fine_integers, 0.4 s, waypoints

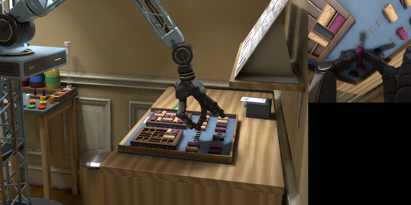R 841 43 88, 21 3 -98, 69 70 17, 15, tips 0 -20 176, 30 114 166, 0 18 178, -30 111 168. Camera 1169 -1505 616, -30 92 -27, 95 31 1
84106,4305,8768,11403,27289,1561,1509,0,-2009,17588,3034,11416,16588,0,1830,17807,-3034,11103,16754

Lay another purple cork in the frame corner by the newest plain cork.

77177,-3091,8127,18945,22477,1446,45,0,-1681,17496,3034,11677,16346,0,1438,17671,-3034,11143,16724
